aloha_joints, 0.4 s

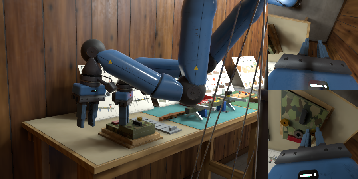R joints -55 30 63 0 -93 22, 387 221 901, 0 0 -100, -55 84 0, 20. L joints 50 -6 123 0 -111 -50, 288 462 964, 7 8 -99, 0 100 8, 30. Torso joints 774. Base. Camera -431 922 1226, 72 -67 -18, -67 -74 2
[0.874, -0.101, 2.151, 0.008, -1.945, -0.874, 0.32, -0.957, 0.528, 1.102, 0.002, -1.629, 0.379, 0.21, 0.774, 0.000, 0.000, 0.000]

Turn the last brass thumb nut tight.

[0.874, -0.102, 2.151, 0.008, -1.945, -0.874, 0.32, -0.957, 0.528, 1.103, 0.000, -1.630, 1.332, 0.15, 0.774, 0.000, 0.000, 0.000]
